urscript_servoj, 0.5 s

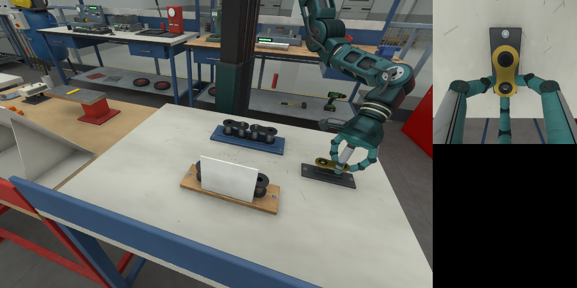R joints 41 35 50 -39 -71 -105, 422 -382 54, 0 0 -100, 31 95 0, 35, tips 0 -25 152, 24 14 151, -21 12 151. Torso joints 829. Base. Camera 313 -929 441, -40 69 -61, 86 51 2
servoj([0.7124, 0.6058, 0.8784, -0.6759, -1.2478, -1.8291])
rq_move(195)
set_thumb([0.000, -0.025, 0.152])
set_index([0.024, 0.014, 0.151])
set_middle([-0.021, 0.012, 0.151])
set_torso([0.829])
set_base([0.000, 0.000, 0.0000])

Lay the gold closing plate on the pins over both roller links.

servoj([0.7731, 0.4644, 1.2048, -0.6275, -1.3675, -1.9911])
rq_move(220)
set_thumb([0.000, 0.007, 0.132])
set_index([-0.016, -0.009, 0.121])
set_middle([0.014, -0.008, 0.125])
set_base([0.000, 0.000, 0.0002])
